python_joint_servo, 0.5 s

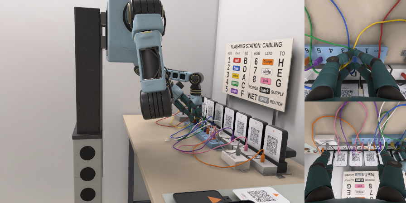R joints 5 21 -76 128 -34 -96 -20, 309 -15 179, 70 0 -71, 0 100 0, 112, tips 19 -66 131, 19 66 131, -19 66 131, -19 -66 131. L joints 25 41 -45 93 45 -85 -55, 440 247 70, 1 1 -100, 0 100 1, 0, tips 19 3 131, 19 -6 132, -19 -6 132, -19 3 132. Torso joints 841. Base. Camera -68 -1040 407, 20 96 -18, 98 -20 3
right.servo_j([0.083, 0.363, -1.331, 2.236, -0.598, -1.683, -0.346])
right.gripper.move(0.112)
right.move_thumb(0.019, -0.066, 0.131)
right.move_index(0.019, 0.066, 0.131)
right.move_middle(-0.019, 0.066, 0.131)
right.move_ring(-0.019, -0.066, 0.131)
left.servo_j([0.433, 0.714, -0.791, 1.623, 0.791, -1.478, -0.961])
left.gripper.move(0.000)
left.move_thumb(0.019, 0.003, 0.131)
left.move_index(0.019, -0.006, 0.132)
left.move_middle(-0.019, -0.006, 0.132)
left.move_ring(-0.019, 0.003, 0.132)
torso.move(0.841)
base.move(0.000, 0.000, 0.000)

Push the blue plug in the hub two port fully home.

right.servo_j([0.086, 0.360, -1.327, 2.234, -0.592, -1.684, -0.349])
right.move_index(0.019, 0.066, 0.132)
right.move_ring(-0.019, -0.065, 0.132)
left.servo_j([0.433, 0.701, -0.796, 1.588, 0.794, -1.460, -0.978])
left.gripper.move(0.001)
left.move_thumb(0.019, -0.026, 0.111)
left.move_index(0.019, 0.036, 0.097)
left.move_middle(-0.019, 0.036, 0.098)
left.move_ring(-0.019, -0.038, 0.096)
